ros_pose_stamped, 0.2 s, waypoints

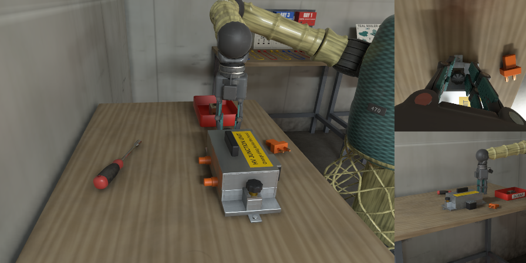R 719 -83 76, 0 1 -100, -81 58 1, 33. Base. Camera 1116 522 409, -40 -80 -44, -90 44 2
pose: {position: {x: 0.7195, y: -0.0830, z: 0.0757}, orientation: {x: 0.457, y: -0.890, z: -0.004, w: 0.001}}
gripper: {position: 0.0329}
base: {forward: 0.0000, left: 0.0000, turn_left: 0.000}

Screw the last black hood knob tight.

pose: {position: {x: 0.7196, y: -0.0831, z: 0.0756}, orientation: {x: 0.456, y: -0.890, z: -0.004, w: 0.001}}
gripper: {position: 0.0443}
